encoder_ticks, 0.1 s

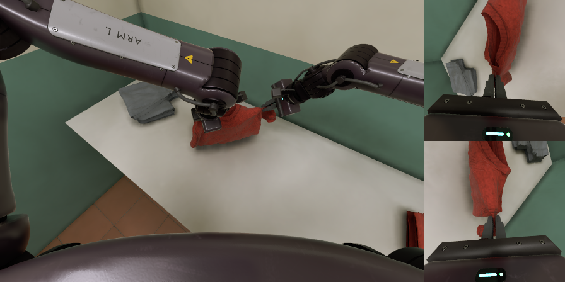R joints 113 59 -117 104 -46 6 26, 588 -206 214, 43 36 -83, 81 26 53, 4. L joints 124 8 -115 109 -72 -5 114, 506 20 237, 52 11 -84, -81 -25 -53, 3. Torso joints 736. Base. Head 0 54. Camera 129 -2 637, 58 0 -82, 0 -100 0
3330,2719,718,3230,1528,2114,2349,4,3457,2142,745,3284,1224,1992,3348,3,736,0,0,2048,2048,2667

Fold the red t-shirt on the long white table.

3329,2717,718,3228,1529,2114,2349,6,3457,2143,745,3283,1224,1992,3347,1,736,0,0,2048,2048,2666
